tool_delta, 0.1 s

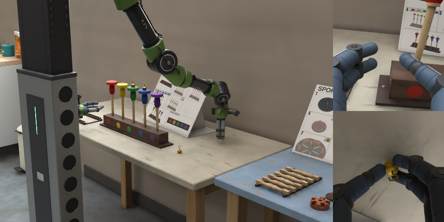R 256 706 2145, 0 100 -2, -19 -2 -98, 6, tips 0 -11 144, 12 14 146, -12 11 146. L -359 631 2408, 74 0 68, 68 0 -74, 28, tips 0 23 146, 12 -22 147, -12 -22 147. Base. Camera 740, 0 26 96, 100 0 0

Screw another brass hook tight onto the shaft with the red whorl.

R500501477500500500494t500511495i500491496m500491497 L523500500500500500501t500500500i500500500m500500500 B500500500
